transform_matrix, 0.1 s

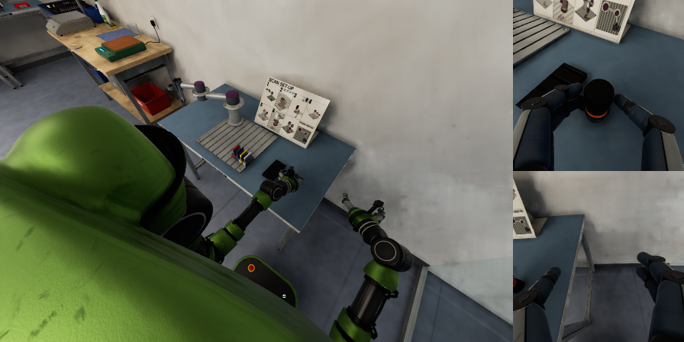R 544 -130 1001, 83 2 -55, 2 -100 0, 109, tips 0 -64 146, 12 63 147, -12 63 147. L 585 188 873, 77 30 -57, 37 -93 0, 44, tips 0 31 145, 12 -30 147, -12 -30 147. Base. Camera 90 42 1628, 45 33 -83, 59 -80 0
right matrix: 0.553 0.022 0.833 0.544 0.010 -1.000 0.020 -0.130 0.833 -0.003 -0.554 1.001; gripper: 0.109; thumb: 0.000 -0.064 0.146; index: 0.012 0.063 0.147; middle: -0.012 0.063 0.147
left matrix: 0.528 0.365 0.767 0.585 0.210 -0.931 0.299 0.188 0.823 0.003 -0.568 0.873; gripper: 0.044; thumb: 0.000 0.031 0.145; index: 0.012 -0.030 0.147; middle: -0.012 -0.030 0.147
base: 0.000 0.000 0.000

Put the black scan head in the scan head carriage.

right matrix: 0.477 0.094 0.874 0.554 0.028 -0.995 0.091 -0.072 0.879 -0.019 -0.477 1.000; gripper: 0.102; thumb: 0.000 -0.060 0.145; index: 0.012 0.059 0.147; middle: -0.012 0.059 0.147
left matrix: 0.528 0.366 0.767 0.586 0.210 -0.931 0.299 0.189 0.823 0.003 -0.568 0.881; gripper: 0.022; thumb: 0.000 0.024 0.145; index: 0.012 -0.025 0.147; middle: -0.012 -0.025 0.147
